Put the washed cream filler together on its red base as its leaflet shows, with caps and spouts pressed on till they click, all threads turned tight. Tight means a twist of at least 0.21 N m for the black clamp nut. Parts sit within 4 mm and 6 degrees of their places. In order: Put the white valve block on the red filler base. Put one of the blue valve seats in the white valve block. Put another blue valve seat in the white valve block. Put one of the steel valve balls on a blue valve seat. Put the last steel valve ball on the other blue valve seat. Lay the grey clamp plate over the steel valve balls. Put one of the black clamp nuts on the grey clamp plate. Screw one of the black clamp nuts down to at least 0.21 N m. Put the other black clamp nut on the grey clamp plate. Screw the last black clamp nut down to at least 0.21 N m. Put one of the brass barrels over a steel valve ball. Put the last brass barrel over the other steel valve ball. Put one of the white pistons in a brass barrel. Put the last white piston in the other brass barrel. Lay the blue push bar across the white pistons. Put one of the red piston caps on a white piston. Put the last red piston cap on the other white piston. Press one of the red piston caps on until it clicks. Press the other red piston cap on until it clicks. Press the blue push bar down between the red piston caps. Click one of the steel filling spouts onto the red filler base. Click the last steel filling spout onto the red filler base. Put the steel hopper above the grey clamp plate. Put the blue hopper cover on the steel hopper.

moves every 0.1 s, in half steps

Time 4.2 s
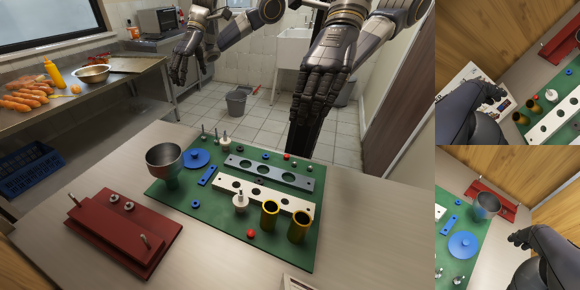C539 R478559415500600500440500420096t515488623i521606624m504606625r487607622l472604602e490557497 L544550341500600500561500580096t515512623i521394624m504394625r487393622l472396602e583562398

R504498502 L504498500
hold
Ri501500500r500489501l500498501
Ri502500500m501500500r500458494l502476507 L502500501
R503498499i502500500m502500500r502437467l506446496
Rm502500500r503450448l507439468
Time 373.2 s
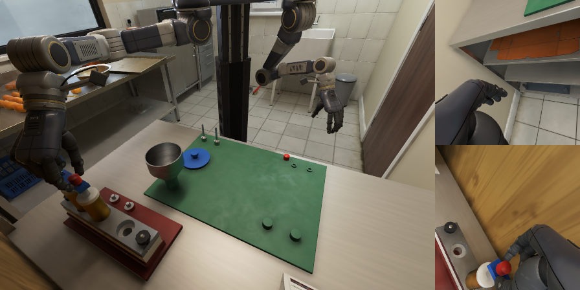C539 R424573317500600499504499400016t515525624i515568625m507545565r490542558l478541552e413532421 L610623432498600509475491596096t515512623i521394624m504394625r487393622l472396602e563596511

Rm500500506r500500505l501498506
Rm500501504r500500503l500499504
Ri500501500m500501503r500500502l500500503
Rr500500502l500500502
Rm500500502r500500502
Rr500500502
Rm500500502l501500501
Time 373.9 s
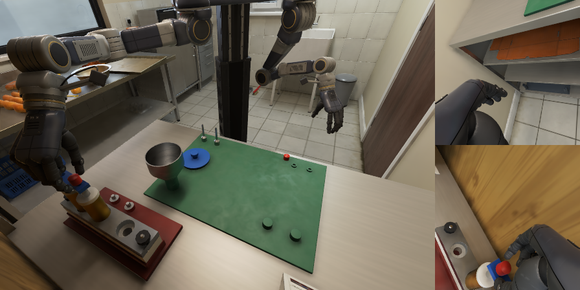C539 R424573317500600499504499400019t515524624i515571625m507545572r490541564l478540558e413532421 L610623432498600509475491596096t515512623i521394624m504394625r487393622l472396602e563596511

Rr500499501 L501502503
R501486503m500499501r500499501 L501512507
R504474502m500499501r500499501l500499501 L501526514502500501500
R513470505 L499548527504500502500
R529474509 L499570536504500500500
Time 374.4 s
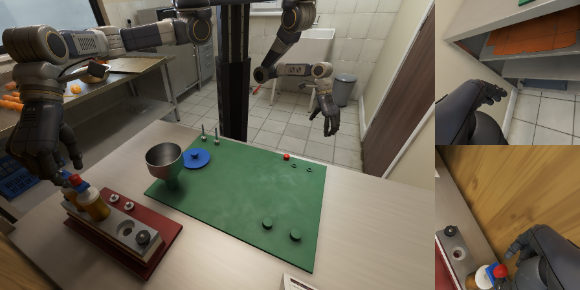C539 R425568318500600498504498400019t515524624i515571625m507544574r490540566l479539560e413530421 L610631436497599511475489596096t515512623i521394624m504394625r487393622l472396602e560594514

R554490518e495486504 L498586542506500501500
R576510523e496494507 L498594546508500502500e489486517
R593522525e499502502 L498596546506500501500e485482519
R600526524e500502496 L498594546506498501500
R601528527e504500488 L497588544506498501500
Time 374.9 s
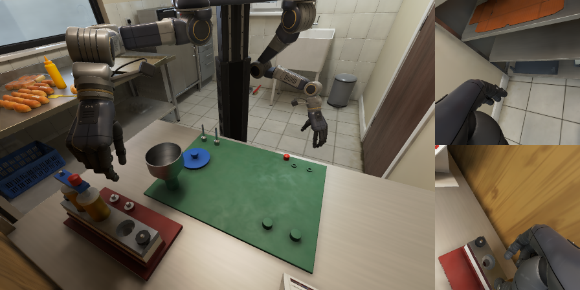C539 R445572323500600498504498400019t515524624i515571625m507544574r490540566l479539560e413529422 L609654447496598517475482595096t515512623i521394624m504394625r487393622l472396602e556588520

R602530530501500498500e508504481 L497580539505500503500
R602528530e513506475 L498558529e501500503
R600528529e519506469 L499534518503500499500e502496501
R599528531e523504465 L500516509
R600530533e524508463 L500506504500500500500
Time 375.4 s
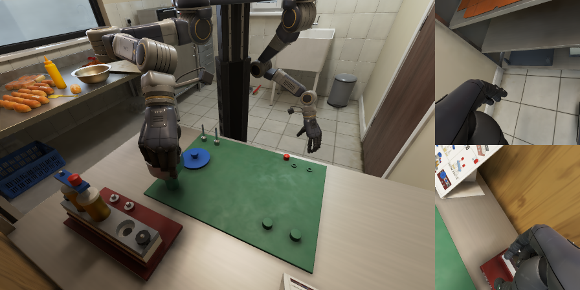C539 R475581331500600499504499400019t515524624i515571625m507544574r490540566l479539560e417530415 L608668454495598520475479594096t515512623i521394624m504394625r487393622l472396602e556588521

R598530537e528510461
R596528540
R596528545
R595530547502500501500e543518453
R593530547e552514451
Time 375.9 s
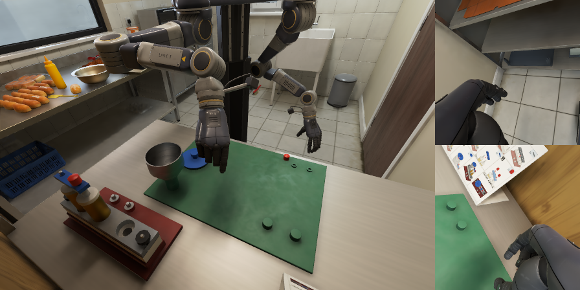C539 R501589342500600499504499400019t515524624i515571625m507544574r490540566l479539560e427534403 L608668454495598520475479595096t515512623i521394624m504394625r487393622l472396602e556588521

R592528549e555516452
R590528553e559518454
R590528557e568520455
R587530558e570524458
R586528560e574528463
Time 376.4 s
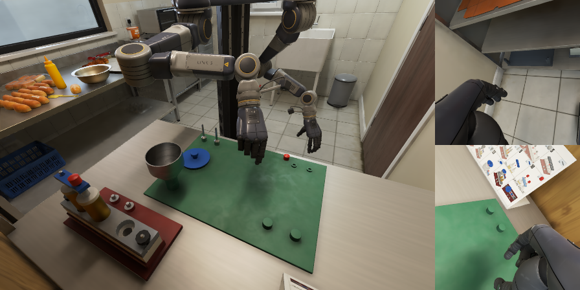C539 R526598357500600499504499400019t515524624i515571625m507544574r490540566l479539560e444540391 L608668454495598520475479595096t515512623i521394624m504394625r487393622l472396602e556588521

R585528562e582528467
R585530562e588530472
R583530561e594528478
R582528562e594526485
R576530557e590528494
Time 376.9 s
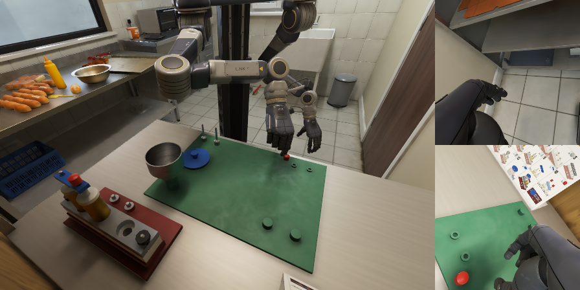C539 R549606373500600500504500400019t515524624i515571625m507544574r490540566l479539560e469547384 L608668454495598520475479595096t515512623i521394624m504394625r487393622l472396602e556588521

R565532548e577526500
R539530532e548520503
R518524517501500498500e521512502
R504514505
hold
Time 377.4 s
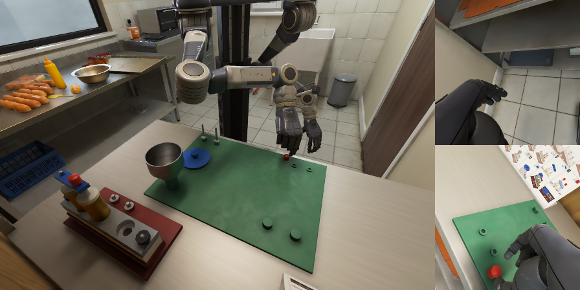C539 R557612379500600500504500400019t515524624i515571625m507544574r490540566l479539560e481552384 L608668454495598520475479595096t515512623i521394624m504394625r487393622l472396602e556588521

R497498501
hold
R499500502
R499506502
R497514501
R497524501
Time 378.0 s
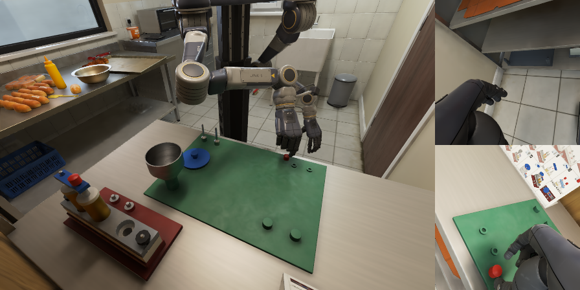C539 R556614379500600500504500400019t515524624i515571625m507544574r490540566l479539560e480553384 L608668454495598520475479595096t515512623i521394624m504394625r487393622l472396602e556588521

R497530501
R499526502
R499518502
R499510502
R499502502
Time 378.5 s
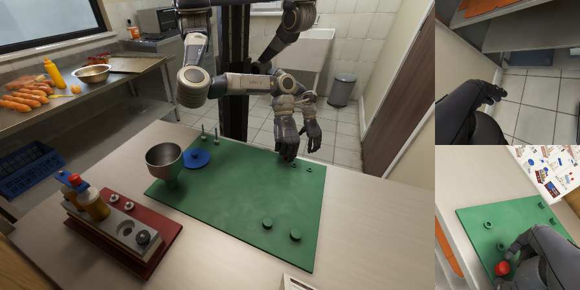C539 R556620379500600500504500400019t515524624i515571625m507544574r490540566l479539560e480556386 L608668454495598520475479595096t515512623i521394624m504394625r487393622l472396602e556588521

hold
Rt500503501i499496500
Rt500510501i500488500
Rt500511500
Rt500502499i500497499
Rt501506498i501494498m500500499r500500499l500501499
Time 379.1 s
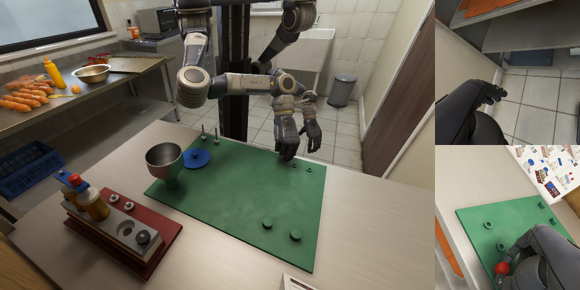C539 R556620379500600500504500400008t515530625i515562626m507544574r490540566l479539560e480556386 L608668454495598520475479595096t515512623i521394624m504394625r487393622l472396602e556588521

Rt501511497i502489497m500500497r500500497l501500497
Rt501514496i502487496l501500497
Ri502488496m500500497r500500497l501501497
Ri502488496m500500497r500500497l501500497
Rm500500497r500500497l500500498
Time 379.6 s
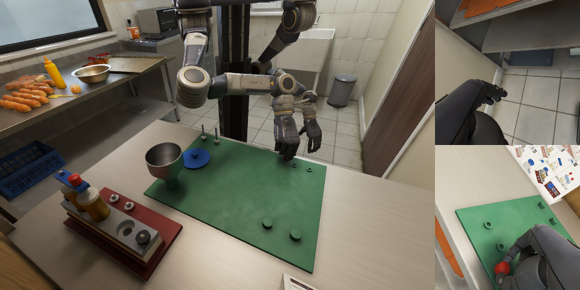C539 R556620379500600500504500400006t515532624i516561625m507544570r490540562l479540556e480556386 L608668454495598520475479595096t515512623i521394624m504394625r487393622l472396602e556588521

Rt502513497m500500497r500500497l500500498
hold
Rm500500497r500501497l500501498
hold
R497500501m500500497l500501498
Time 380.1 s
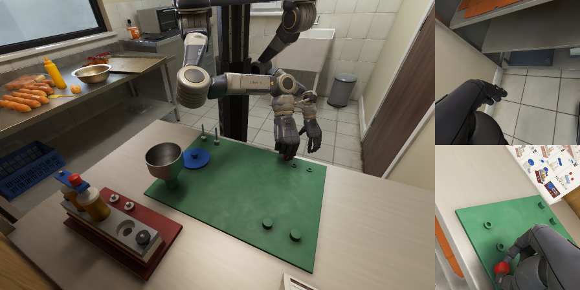C539 R556620379500600500504500400006t515532624i516561625m507544566r490541558l479540553e480556386 L608668454495598520475479595096t515512623i521394624m504394625r487393622l472396602e556588521

hold
Rm500501498r499501499l500501499
hold
hold
R499486502t502513496r500502499
R499468502e501482494
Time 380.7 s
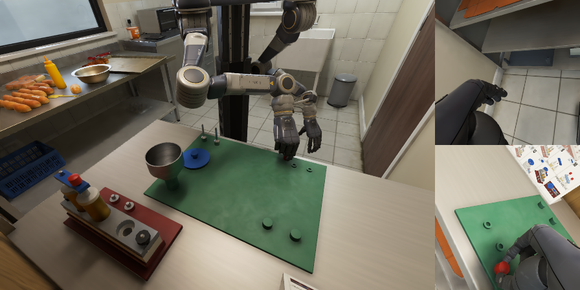C539 R556620379500600500504500400007t515532624i516561625m507545563r490542556l478541551e480556385 L608668454495598520475479595096t515512623i521394624m504394625r487393622l472396602e556588521

R496444500e496472491
R489424499e491460488
R478414495
R465412488
R449420481
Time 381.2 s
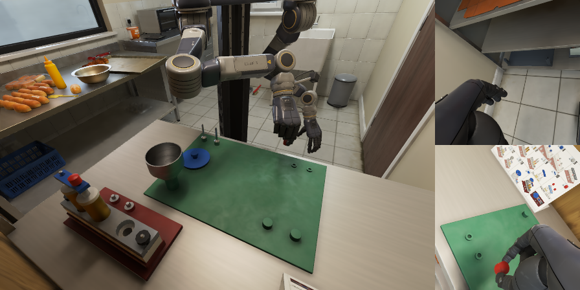C539 R552599377500600500504500400006t515532624i516561625m507545563r490543556l478541551e475546383 L608668454495598520475479595096t515512623i521394624m504394625r487393622l472396602e556588521

R433430477e427460501
R419442473e415464511
R411454468e404476523
R404466467e397484535
R400474467e393484547
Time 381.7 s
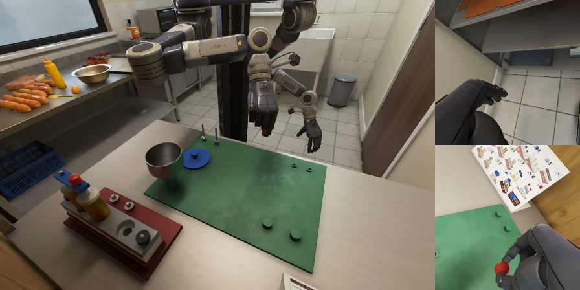C539 R529585369500600500504500400006t515532624i516561625m507545563r490543556l478541551e450538387 L608668454495598520475479595096t515512623i521394624m504394625r487393622l472396602e556588521

R398480466e396490558
R397482463e400490567
R397482463e411490573
R397482463e420496577
R399482464e434496576
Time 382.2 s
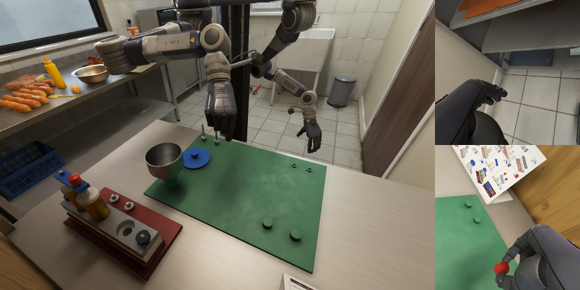C539 R501580359500600500504500400006t515532624i516561625m507545563r490543556l478541551e424536406 L608668454495598520475479595096t515512623i521394624m504394625r487393622l472396602e556588521

R399482464e444496574
R398482466499500502500e452500572
R397482463e463498564
R399482464e468498560
R398482466e478500549
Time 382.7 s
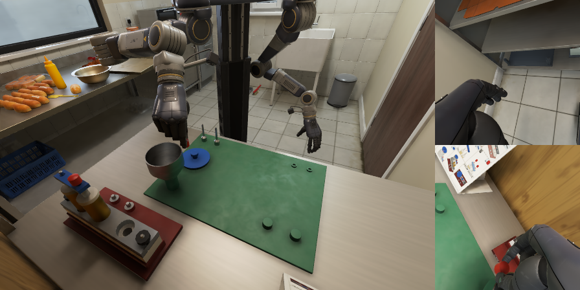C539 R473575348500600500504500400006t515532624i516561625m507545563r490543556l478541551e412535425 L608668454495598520475479595096t515512623i521394624m504394625r487393622l472396602e556588521

R399480464e482500542
R399482464e486496534
R399482464 L502500501
R401480465
R400480467e498500508
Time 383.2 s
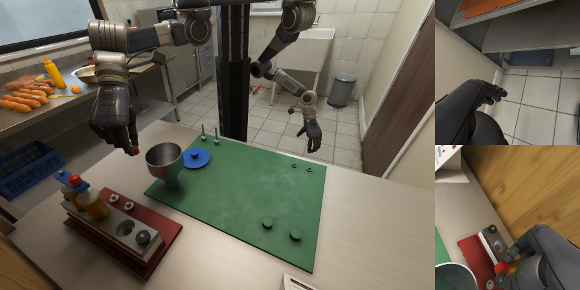C539 R445570338500600500504500400006t515532624i516561625m507545563r490543556l478541551e409535432 L608668454495598520475479595096t515512623i521394624m504394625r487393622l472396602e556588521

R400482467e499494502
R399482464e502492492
R402482463e507496479
R409484467e509494475
R421492474e510496473
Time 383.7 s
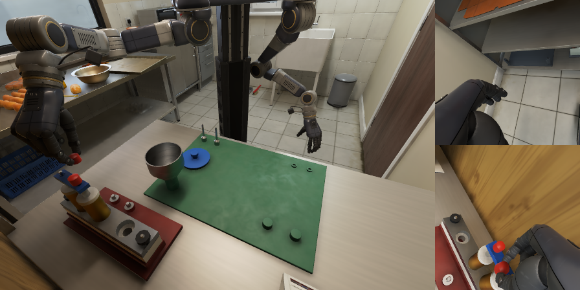C539 R417566327500600500504500400006t515532624i516561625m507545563r490543556l478541551e410533429 L608668454495598520475479595096t515512623i521394624m504394625r487393622l472396602e556588521

R448502483e508502481
R474512493e504504493
R491510500
hold
hold
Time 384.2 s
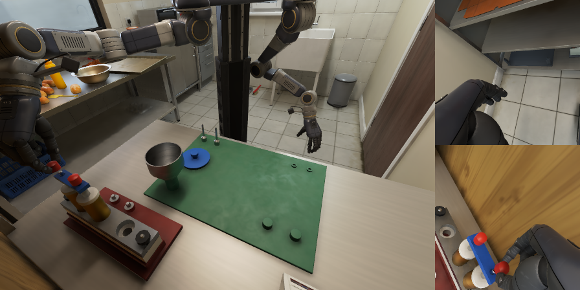C539 R409568325500600500504500400006t515532624i516561625m507545563r490543556l478541551e411534426 L608668454495598520475479595096t515512623i521394624m504394625r487393622l472396602e556588521

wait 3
R504496502
hold
hold
R503496504
hold
R503498504
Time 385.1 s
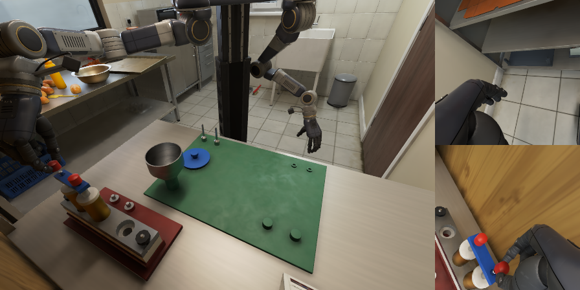C539 R410568325500600500504500400006t515532624i516561625m507545563r490543556l478541551e411534426 L608668454495598520475479595096t515512623i521394624m504394625r487393622l472396602e556588521

R503504504
R504510505
R502512505
R502512505499500502500
R503510504
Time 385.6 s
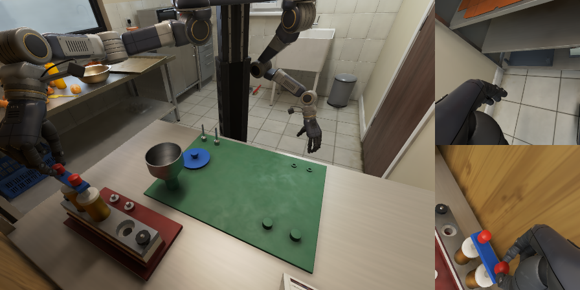C539 R410571325499600500504500400006t515532624i516561625m507545563r490543556l478541551e411536427 L608668454495598520475479595096t515512623i521394624m504394625r487393622l472396602e556588521

R501506503
hold
hold
hold
R504500502
R504504502t502510497i501491497
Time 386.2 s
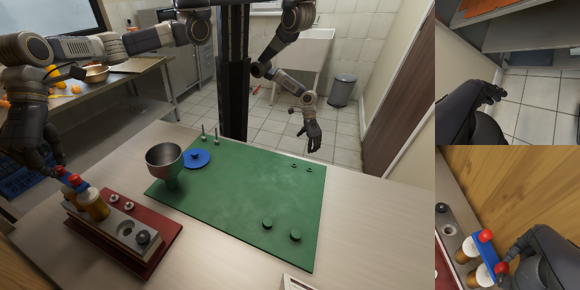C539 R410572325499600499504499400006t515532624i516561625m507545563r490543556l478541551e411536427 L608668454495598520475479595096t515512623i521394624m504394625r487393622l472396602e556588521

Rt500503499i500497499
R501500503t500499500i500501500
Rt500498500i500502500
Rt500497500i500503500
Rt500496500i500504500
Rt500494500i500506500m500498503r500498504l500499502
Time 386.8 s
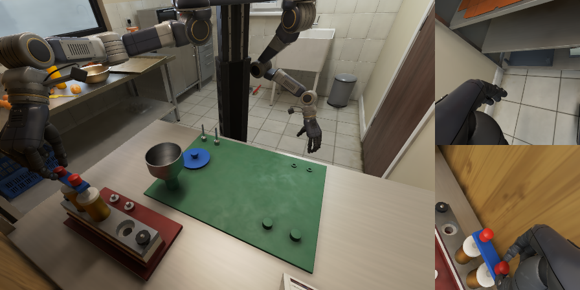C539 R410573325499600499504499400012t515528624i516565625m507545563r490543556l478541551e411537427 L608668454495598520475479595096t515512623i521394624m504394625r487393622l472396602e556588521

Rm500500506l501498505
Rm499500506r500498507l500499504
Rm499500506r500500504
Rm500499505r500500504l500500502
Rm500500502r500500502
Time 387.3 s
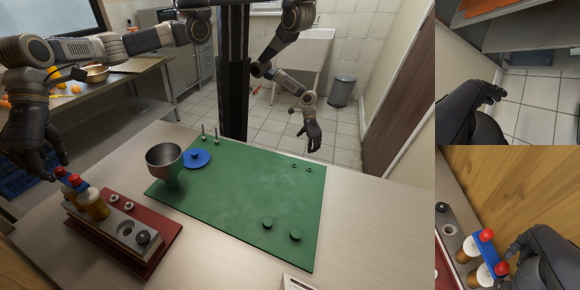C539 R410573325499600499504499400018t515523624i516570625m506544572r490541563l478540556e411537427 L608668454495598520475479595096t515512623i521394624m504394625r487393622l472396602e556588521

Rm500500502r500500502
Rm500500502r500500502l500500502
hold
R501496503
R501488503l501500501
R503478504500502500500t500504500i500496500l501499501
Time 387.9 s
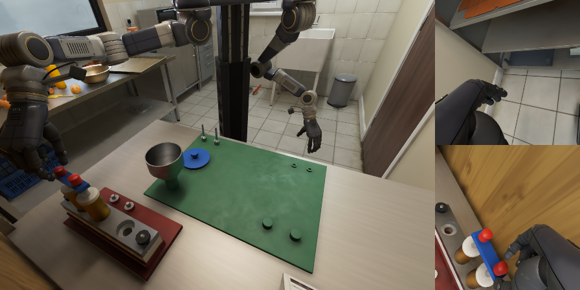C539 R410571325499600500504500400018t515523624i516570625m506543574r490541566l478540559e411536427 L608668454495598520475479595096t515512623i521394624m504394625r487393622l472396602e556588521

R504474502500506500500t500505500
R502476501498512499500t500505500i500495500
R502484501498522499500t500505500i500495500
R501492503500530500500t499500500i500499500e497484505
R501496503500532500500t501510497i501490497m500500499r500500499l500500499e498480499
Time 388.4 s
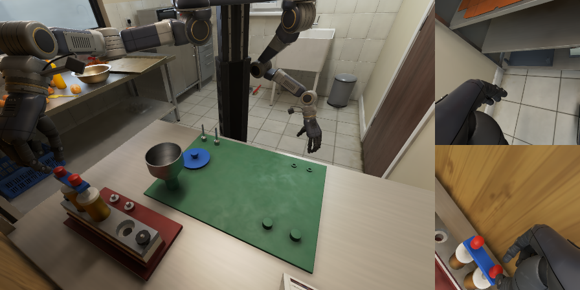C539 R410568325499600499485499401009t515530624i516564625m506543574r490541566l479539560e410533428 L608668454495598520475479595096t515512623i521394624m504394625r487393622l472396602e556588521

R501496503500534500500t500502500i500498500m499500500r500499500l500501500
R502496501500534500500t501510497i501489497m500500499r500500499l500500499
R503496499500532500500t502521492i503480491m500500497r500500497l500500498
R502496501500528500500t500502499i500497499m501500500r499500500l501500500
R503498504501524498500t499491503i498510504m500500502r500500501l500500501
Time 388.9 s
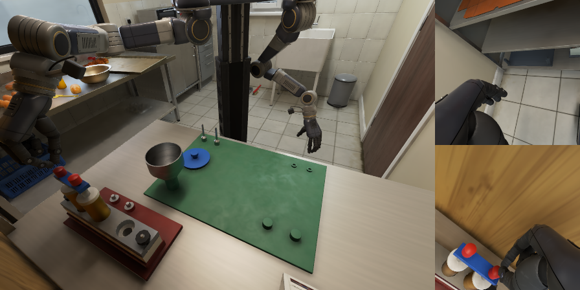C539 R410567325500600500457500410000t516540622i517553623m507543573r490540565l479539558e411529426 L608668454495598520475479595096t515512623i521394624m504394625r487393622l472396602e556588521

R504496502500514500500m500500502r500500502
Rl500500501
R501498503500500500500i500502500
Rt500505500i501495500
Ri501494500
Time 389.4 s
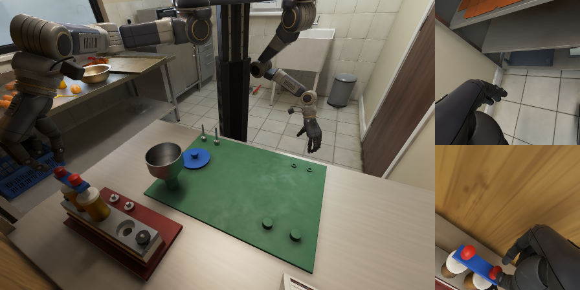C539 R410567325500600500453500411002t515534624i516559626m506544574r490540566l478539560e411529425 L608668454495598520475479595096t515512623i521394624m504394625r487393622l472396602e556588521

Rt500505500
Rt500504500i501494500
Rt500504500i501495499
Rt499504500
Rt500504500i500497499
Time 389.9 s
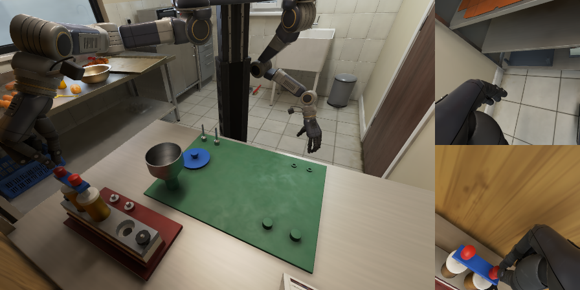C539 R410567325500600500454500411000t515539625i517550625m506544574r490540566l478539560e411529425 L608668454495598520475479595096t515512623i521394624m504394625r487393622l472396602e556588521

Rt500505499i500498499m500500499r500500499l500500499
Rt500504499i499500500
Rt500503499
Rt500504499i500499500l501500500
Rt501507498i501495498m500500499r500500499l501500499
R501500503i501494498m500500497r500500498l501501498
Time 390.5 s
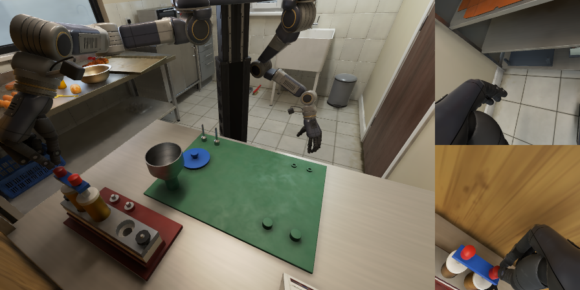C539 R410567325500600500454500411000t515540625i517552626m506544573r490540565l479539559e411529425 L608668454495598520475479595096t515512623i521394624m504394625r487393622l472396602e556588521

R502508505m500500497r500500497l500500498e496500503
R502516505t501505498i501495498m500500497l500500498e498502504
R503516504m500500498r500501498l500500498
R502516501t501508497i502492497
R501522503t502520492i504477490
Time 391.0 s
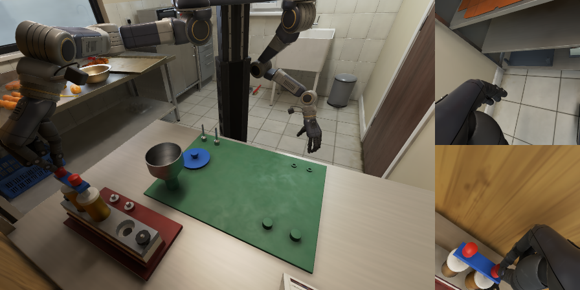C539 R410570325500600499454499411000t515541624i517552625m507544569r490541561l479540555e411529426 L608668454495598520475479595096t515512623i521394624m504394625r487393622l472396602e556588521

R502530501t502514495i503483493
R502536501t501508498i501489496
R499540502m500500501r500500501l500500501
R500540500
hold
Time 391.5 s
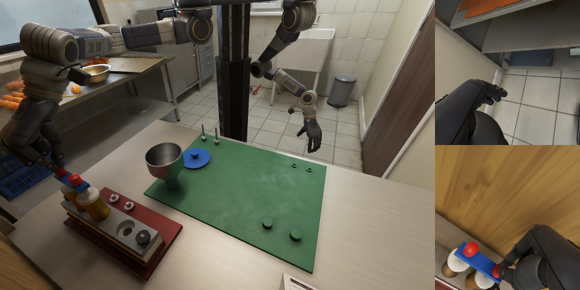C539 R410570325499600498454497411000t514541624i517551626m507544570r490541562l478540556e411531426 L609668454495598520475480595096t515512623i521394624m504394625r487393622l472396602e556588521

Rm500500501
hold
R500536500l501500501
R500526500
R500510500
R503492499
R513480493
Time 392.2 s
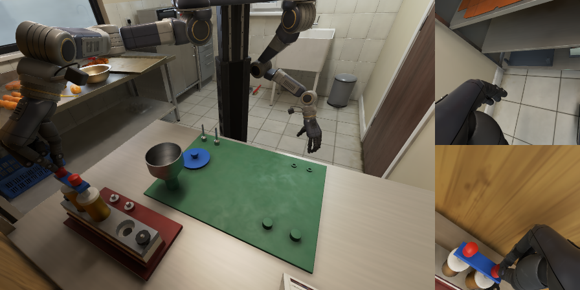C539 R410570325500600500453499411000t514541625i517551625m507544570r490541562l479540557e411530426 L608668454495598520475479595096t515512623i521394624m504394625r487393622l472396602e556588521

R534478484t502510497i502491497e511480476
R553484478t502511496i502490496e516482466
R560492473t502512496i502489496m500500499l500500499e519490465
R550502475i502488496e519498465
R529510484t502514495i502486495r500500499e511504479
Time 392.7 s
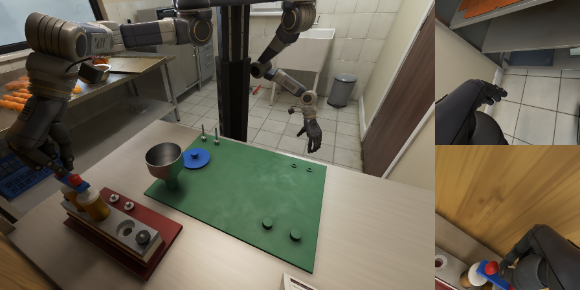C539 R422567318500600500454500411000t515541624i518551626m507544570r490541562l479540556e415527418 L608668454495598520475479595096t515512623i521394624m504394625r487393622l472396602e556589521

R513518498t501512496i501488495e504508493
R505520503t501504499i499497499r500499500
R501520503t502508497i501492497r499500500
R499522502i502489496
R499530502m500500501
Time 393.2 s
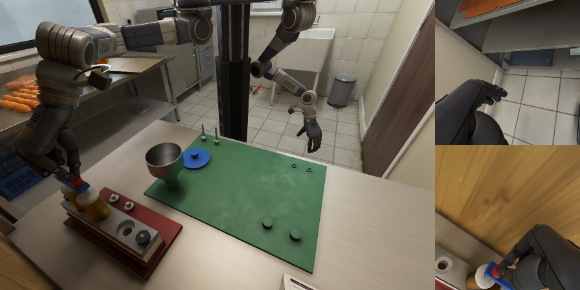C539 R424570317500600499454499411000t514541624i517551625m507544570r490541562l479540556e416528417 L608668454495598520475479595096t515512623i521394624m504394625r487393622l472396602e556588521

R499534502r500500501l500500501
R499538502
R497538501t502508498
hold
hold
R497528501
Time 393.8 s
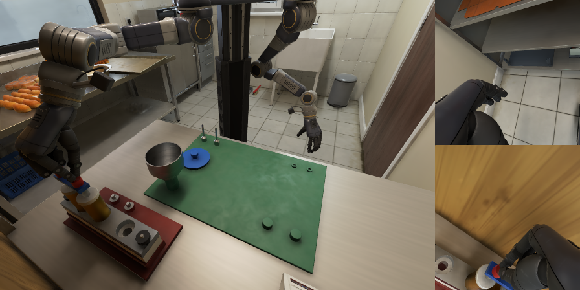C539 R424570317499600498454498411000t513542624i517551626m507544570r490541563l478540557e416529417 L609668454495598520475480595096t515512623i521394624m504394625r487393622l472396602e556588521

R497516501
R495500502
R493486505
R487482511t501501499i500497499m500500501e494488511
R482484517t501489500i499512501m500500502r500500502l501500501e491488518
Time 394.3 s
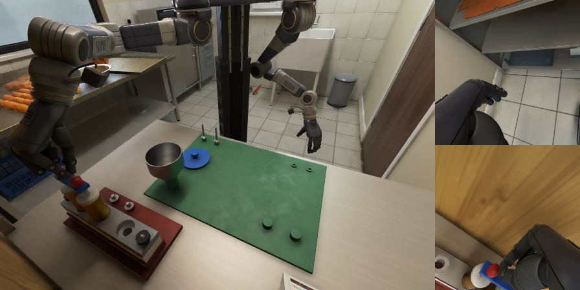C539 R422568318500600500453500411000t514539625i517551625m507544571r490541563l478540557e415528418 L608668454495598520475479595096t515512623i521394624m504394625r487393622l472396602e556588521

R478492520t501481500i498522501m500500503r500499503l501499502
R477498517t501482500i499521500m500500503r500500502l500500502 L501500503
R485506510i499513499r500500502l500500502
R492514507
R497518505
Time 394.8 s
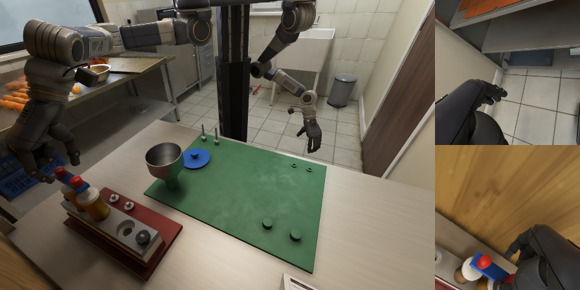C539 R417570321500600500454500411023t515521624i515573625m507544574r490540566l478539560e413528421 L608668454495598520475479595096t515512623i521394624m504394625r487393622l472396602e556588521

R503518504
R503518504
R501522503
R502522501
R502518501
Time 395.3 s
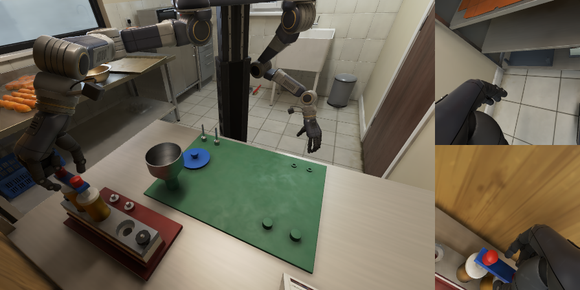C539 R417576321500600500454500411023t515520624i515573625m507544574r490540566l478539560e413532422 L608668454495598520475479595096t515512623i521394624m504394625r487393622l472396602e556588521

hold
R503502504
hold
Rt500509500i500492500
Rt500513500i500489500
